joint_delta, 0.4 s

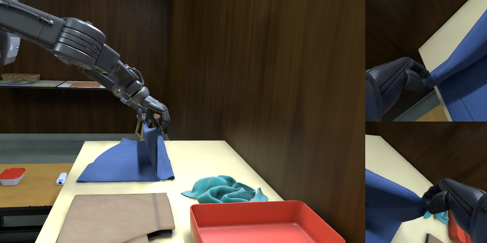R joints 71 39 -99 100 26 -67 92, 570 -156 188, 9 -1 -100, 98 -19 9, 0, tips 11 41 101, 18 50 105, 4 51 105, -11 44 103, -23 46 92. L joints 59 43 -93 66 46 -22 42, 625 274 95, 8 -2 -100, -98 18 -9, 0, tips 12 -42 101, 20 -51 106, 3 -51 106, -10 -43 102, -23 -45 92. Torso joints 862. Base. Camera 288 -1151 454, 34 91 -23, 94 -34 4

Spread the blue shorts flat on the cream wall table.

R439513477594346422599500t507528481i498479490m500487494r500499500l500501500 L399527614541303528607500t506472481i496525488m501514494r500500500l500500500 B500500500
